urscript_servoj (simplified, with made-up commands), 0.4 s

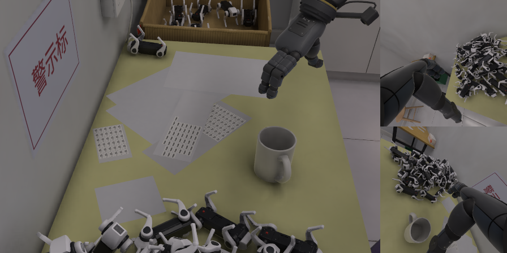R joints -26 46 12 143 30 -75 31, 314 -341 245, 0 0 -100, 100 0 0, 83, tips 15 -30 91, 26 113 92, 7 113 92. L joints 86 13 -79 103 48 -98 83, 477 -6 400, 0 0 -100, -100 0 0, 83, tips 17 11 104, 26 -92 107, 7 -92 107. Torso joints 454. Camera 914 69 716, -50 -58 -64, -77 64 2
right: servoj([-0.4480, 0.8095, 0.2019, 2.4986, 0.5239, -1.3050, 0.5391])
right: rq_move(0)
right: set_thumb([0.015, -0.030, 0.091])
right: set_index([0.026, 0.113, 0.092])
right: set_middle([0.007, 0.113, 0.092])
left: servoj([1.4953, 0.2193, -1.3809, 1.7992, 0.8433, -1.7152, 1.4528])
left: rq_move(0)
left: set_thumb([0.017, 0.011, 0.104])
left: set_index([0.026, -0.092, 0.107])
left: set_middle([0.007, -0.092, 0.107])
set_torso([0.454])

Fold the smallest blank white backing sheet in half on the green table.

right: servoj([-0.3860, 0.8213, 0.1803, 2.4484, 0.5403, -1.3118, 0.5420])
right: set_thumb([0.017, -0.020, 0.099])
right: set_index([0.026, 0.101, 0.101])
right: set_middle([0.007, 0.101, 0.101])
left: servoj([1.4953, 0.2192, -1.3810, 1.7979, 0.8432, -1.7145, 1.4520])
